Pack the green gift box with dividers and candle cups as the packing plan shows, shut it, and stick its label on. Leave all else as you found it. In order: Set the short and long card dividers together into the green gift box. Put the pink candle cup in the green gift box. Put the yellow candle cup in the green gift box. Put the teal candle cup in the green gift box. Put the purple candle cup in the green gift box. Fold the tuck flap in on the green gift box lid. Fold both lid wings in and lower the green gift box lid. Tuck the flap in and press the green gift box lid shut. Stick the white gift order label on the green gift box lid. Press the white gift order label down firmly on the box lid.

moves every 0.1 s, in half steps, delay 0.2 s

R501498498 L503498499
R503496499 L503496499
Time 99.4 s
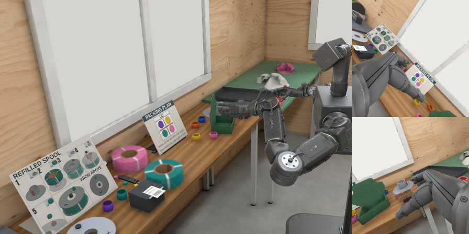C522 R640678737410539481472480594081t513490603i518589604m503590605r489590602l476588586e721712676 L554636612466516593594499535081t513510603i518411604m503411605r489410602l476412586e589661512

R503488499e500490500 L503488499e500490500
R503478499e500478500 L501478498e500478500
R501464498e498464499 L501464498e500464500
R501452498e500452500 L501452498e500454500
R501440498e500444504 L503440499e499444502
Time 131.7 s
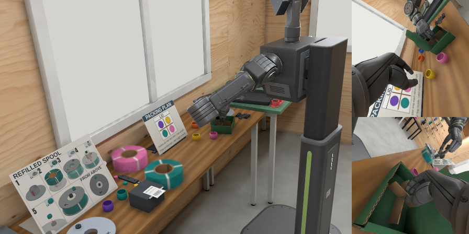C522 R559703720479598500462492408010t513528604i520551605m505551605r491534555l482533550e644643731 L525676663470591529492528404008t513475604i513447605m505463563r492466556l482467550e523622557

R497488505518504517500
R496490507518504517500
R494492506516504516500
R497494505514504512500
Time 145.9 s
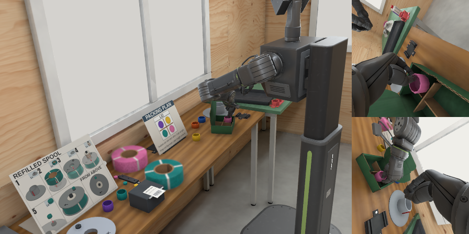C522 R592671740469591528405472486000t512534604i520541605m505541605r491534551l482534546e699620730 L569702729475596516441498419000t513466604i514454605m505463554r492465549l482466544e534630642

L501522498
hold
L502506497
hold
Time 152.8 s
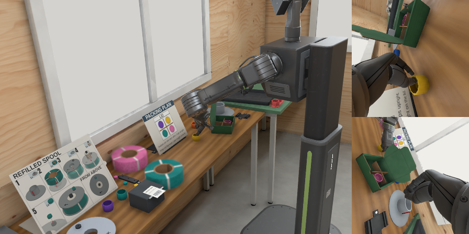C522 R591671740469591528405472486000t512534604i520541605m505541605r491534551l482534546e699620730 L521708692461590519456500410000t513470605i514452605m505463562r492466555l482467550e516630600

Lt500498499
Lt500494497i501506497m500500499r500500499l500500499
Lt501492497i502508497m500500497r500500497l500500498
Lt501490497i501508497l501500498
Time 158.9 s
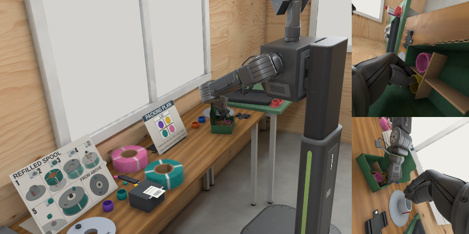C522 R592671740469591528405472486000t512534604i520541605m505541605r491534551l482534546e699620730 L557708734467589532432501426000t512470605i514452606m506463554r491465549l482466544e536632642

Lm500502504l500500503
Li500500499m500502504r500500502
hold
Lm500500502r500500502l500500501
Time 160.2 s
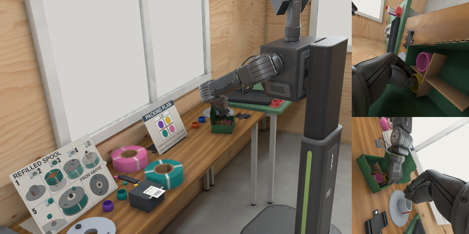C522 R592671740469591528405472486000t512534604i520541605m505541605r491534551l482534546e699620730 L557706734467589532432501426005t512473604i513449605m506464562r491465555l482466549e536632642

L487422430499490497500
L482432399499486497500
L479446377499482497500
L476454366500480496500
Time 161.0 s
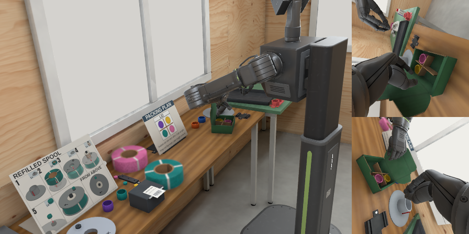C522 R591671740469591528405472486000t512534604i520541605m505541605r491534551l482534546e699620730 L552687708466590527443503418007t512475605i513447605m506464562r491466556l482467550e519629617

L463468361498478496500
L457472362498478496500
L449478364499478495500
L443484366499478495500
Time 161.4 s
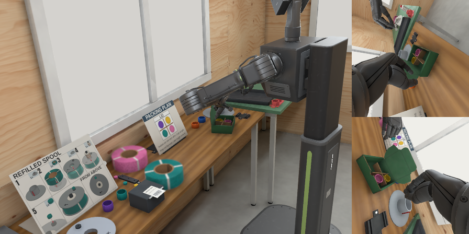C522 R591671740469591528405472486000t512534604i520541605m505541605r491534551l482534546e699620730 L547682686465591522453504412007t512475605i513447605m506464562r491466556l482467550e514626596

L435490368499478495500
L429496371496478495500
L425498374496478495500
L423500377498478496500
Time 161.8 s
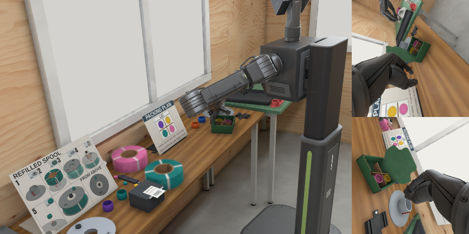C522 R591671740469591528405472486000t512534604i520541605m505541605r491534551l482534546e699620730 L537679666465592518464505407007t512475605i513447605m506464562r491466556l482467550e515619573

L423500377498478496500
L420500378498478496500
L420500378498478496500
L420500378498478496500
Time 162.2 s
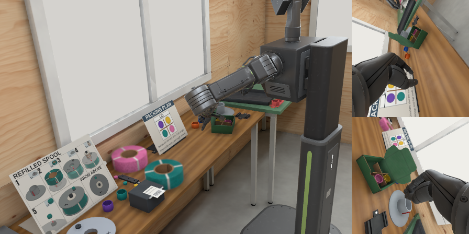C522 R591671740469591528405472486000t512534604i520541605m505541605r491534551l482534546e699620730 L525679646466593513475504403007t512475605i513447605m506464562r491466556l482467550e521609554

L420500378498478496500
L420500378499478495500
L420500378499478495500
L423500382499480495500e533444475
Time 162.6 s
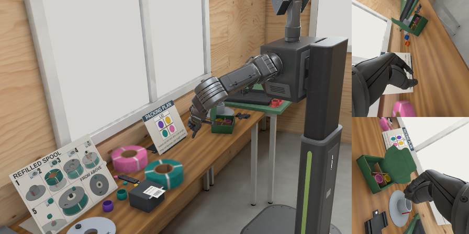C522 R591671740469591528405472486000t512534604i520541605m505541605r491534551l482534546e699620730 L512680627467594507487503401007t512475605i513447605m506464562r491466556l482467550e529598541

L433498399499482497500e518444489
Re497498501 L445498420500486500500e512460495
L453498434499488502500
L458498441497488501500
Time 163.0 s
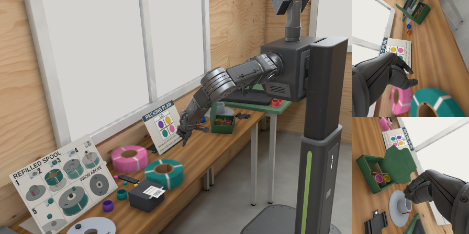C522 R591671740469591528405472486000t512534604i520541605m505541605r491534551l482534546e699620730 L501680610470595504497503400007t512475605i513447605m506464562r491466556l482467550e535589536

L454498432498488499500
L445498415499484497500
L433498397500482496500
L427500386500480496500
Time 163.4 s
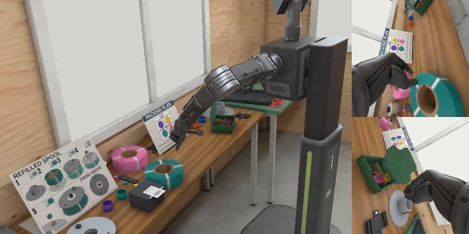C522 R591671740469591528405472487000t512534604i520541605m505541605r491534551l482534546e699620730 L493680599469595500504502400007t512475605i513447605m506464562r491466556l482467550e538587534

L424500383500480496500
L423500382500480496500
L423500382499478497500
L425500385499480497500
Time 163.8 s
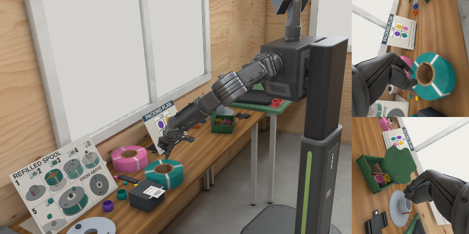C522 R591671740469591528405472486000t512534604i520541605m505541605r491534551l482534546e699620730 L481680582472596497515501401007t512475605i513447605m506464562r491466556l482467550e543591530

L433498397499482497500
L446498418498484499500
L464498442
L481498468497494501500
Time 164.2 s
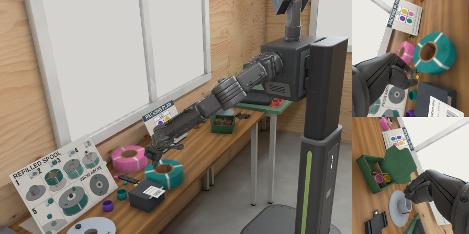C522 R591671740469591528405472486000t512534604i520541605m505541605r491534551l482534546e699620730 L469680564475597495525501403007t512475605i513447605m506464562r491466556l482467550e543595530

hold
L499498495
hold
hold
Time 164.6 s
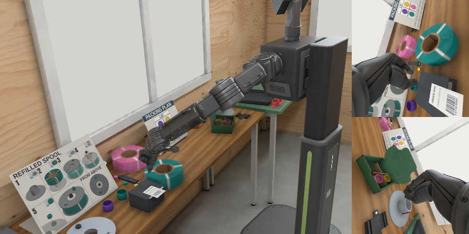C522 R591671740469591528405472486000t512534604i520541605m505541605r491534551l482534546e699620730 L465680559475597493529500404007t512475605i513447605m506464562r491466556l482467550e541596531

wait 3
R503500502 L504498500
hold
hold
L502498501
hold
hold
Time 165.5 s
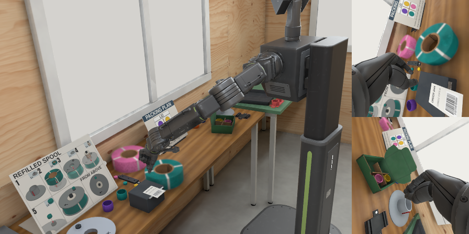C522 R591671740469591528405472486000t512534604i520541605m505541605r491534551l482534546e699620730 L465680559475596493529500404007t512475605i513447605m506464562r491466556l482467550e541596531

B499503498
B497514491
B494528481
L498504492501500498500 B491541473
B489549468
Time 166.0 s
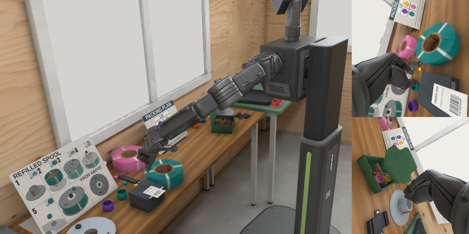C522 R592672738469591528405472488000t512534604i520541605m505541605r491534551l482534546e699620728 L463679560474596492527500404007t512475605i513447605m506464562r491466556l482467550e539596530

B488553465
B489552465
B490547468
B492538475
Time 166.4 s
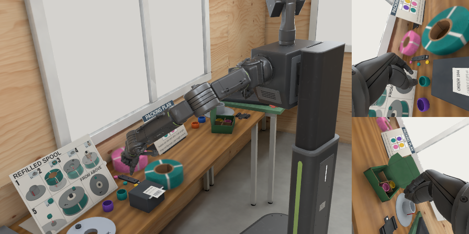C522 R592671722473591532404472497000t512534604i520541605m505541605r491534551l482534546e698620704 L445680557475597496517500402007t512475605i513447605m506464562r491466556l482467550e520596522

B494525484
B498510493
hold
hold
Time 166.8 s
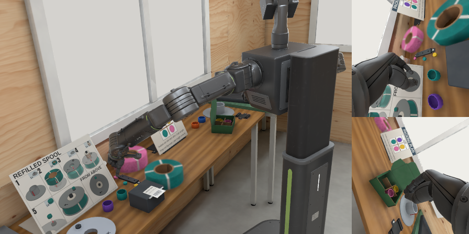C522 R590671712475591534404472504000t512534604i520541605m505541605r491534551l482534546e695620684 L433681556475597497511500401007t512475605i513447605m506464562r491466556l482467550e504596516

hold
hold
hold
hold
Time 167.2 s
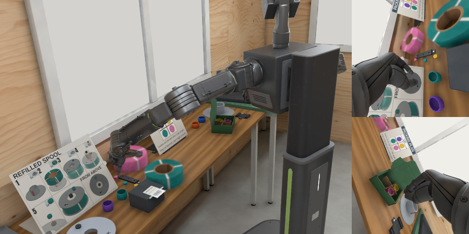C522 R591671713475591533404472504000t512534604i520541605m505541605r491534551l482534546e695620684 L435680558474597497511500401007t512475605i513447605m506464562r491466556l482467550e504596517

hold
hold
hold
Le507514495
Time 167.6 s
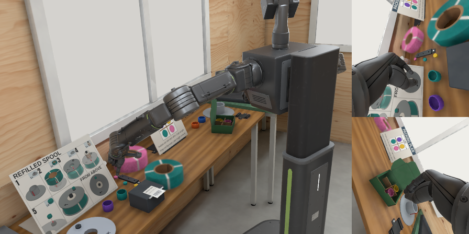C522 R591671713475591533404472504000t512534604i520541605m505541605r491534551l482534546e695620684 L434680558474597497511500401007t512475605i513447605m506464562r491466556l482467550e504596517

Le512522491
Le520532486
Le516536488
Le521540487
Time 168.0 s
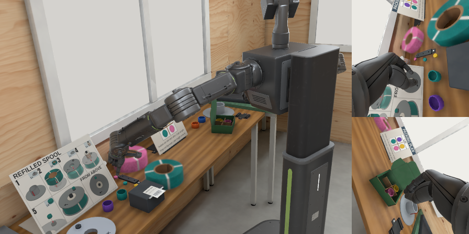C522 R591671713475591533404472504000t512534604i520541605m505541605r491534551l482534546e695620684 L434680557474597497511500401007t512475605i513447605m506464562r491466556l482467550e504598516

L503500499500498500500e520540489
L502502501500492500500e517530491
L503506502500484500500
L505512503500474500500
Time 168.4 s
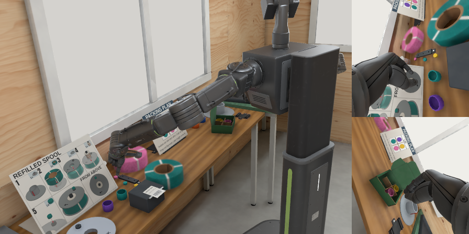C522 R591671713475591533404472504000t512534604i520541605m505541605r491534551l482534546e695620684 L434680557474597497511500401007t512475605i513447605m506464562r491466556l482467550e507604514

L507516504500464500500
L507520504500456500500
L508522502500452500500
L508522502499450502500
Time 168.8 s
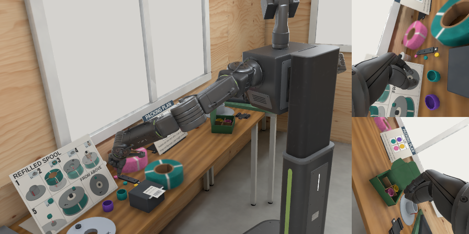C522 R591671713475591533404472504000t512534604i520541605m505541605r491534551l482534546e695620684 L435682558475597493526499403007t512475605i513447605m506464562r491466556l482467550e509605513

L507520504499450502500
L506518506501458503500
L510518510504466500500
L512518511504472500500
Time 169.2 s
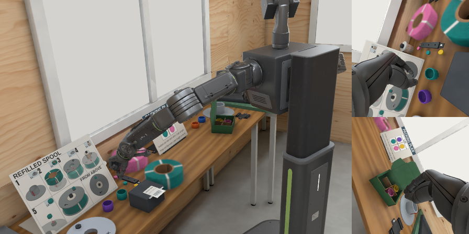C522 R591671713475591533404472504000t512534604i520541605m505541605r491534551l482534546e695620684 L435686557478596485551498414007t512475605i513447605m506464562r491466556l482467550e506598514

L508516507503472499500
L505516503502466501500e512536491
L503520502499458502500e506536497
L504524505499452502500e497526505
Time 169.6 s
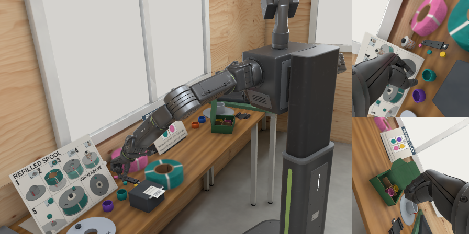C522 R591671713475591533404472504000t512534604i520541605m505541605r491534551l482534546e695620684 L437689559481597483564499423007t512475605i513447605m506464562r491466556l482467550e504596516

L503526506501448503500e487518515
L503526506501448503500e472506528
L504526505501448503500e466498536
L505524503501450503500e460492542
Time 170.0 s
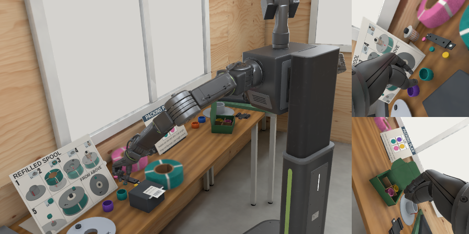C522 R591671713475591533404472504000t512534604i520541605m505541605r491534551l482534546e695620684 L438693559486597478581499442007t512475605i513447605m506464562r491466556l482467550e504601516

L505524503501452503500
L505520503501460503500
L505516503500468500500
L504510500500480500500
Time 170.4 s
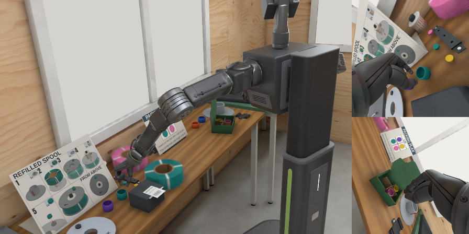C522 R591671713475591533404472504000t512534604i520541605m505541605r491534551l482534546e695620684 L438697560491597476594500466007t512475605i513447605m506464562r491466556l482467550e499600522

hold
hold
hold
hold
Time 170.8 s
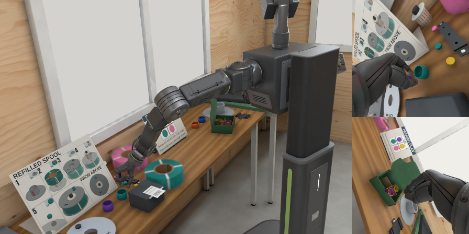C522 R591671713475591533404472504000t512534604i520541605m505541605r491534551l482534546e695620684 L439699560494597475597500476007t512475605i513447605m506464562r491466556l482467550e495600526

L501510503
L501524505
L501534505
L501538505e477510540
L502534504e483514534
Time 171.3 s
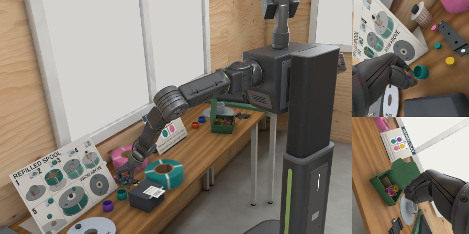C522 R591671713475591533404472504000t512534604i520541605m505541605r491534551l482534546e695620684 L439701560494597475597500477007t512475605i513447605m506464562r491466556l482467550e494600528

L503528502e489514524
L503518499
L503510499
hold
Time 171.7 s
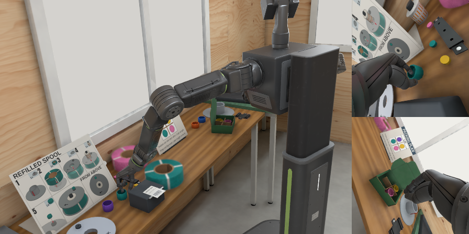C522 R591671713475591533404472504000t512534604i520541605m505541605r491534551l482534546e695620684 L438706561494597475597500477007t512475605i513447605m506464562r491466556l482467550e491602534

hold
hold
hold
Lt500493500i500503501
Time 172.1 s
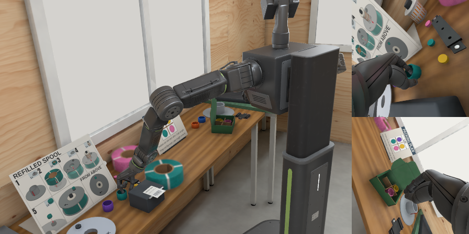C522 R591671713475591533404472504000t512534604i520541605m505541605r491534551l482534546e695620684 L439708561494597475597500477007t512475605i513447605m506464562r491466556l482467550e491602535

hold
Lt500494500i500505500
Lt500494500i501507500
Lt500495500i501507500
Li501506499
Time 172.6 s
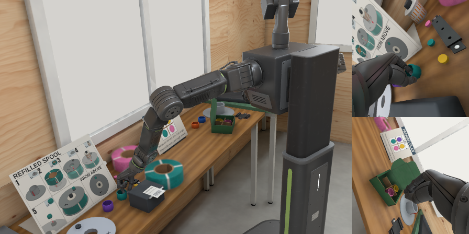C522 R591671713475591533404472504000t512534604i520541605m505541605r491534551l482534546e695620684 L439708561494597475597500477000t512468605i513451606m506464562r491466556l482467550e490602535

Lt501494497i501507497r500500499l501500499
Lt501490496i501508497m500500497r500500497l501500498
Li501505497
Lt502490497i501504498r500500497l500500498
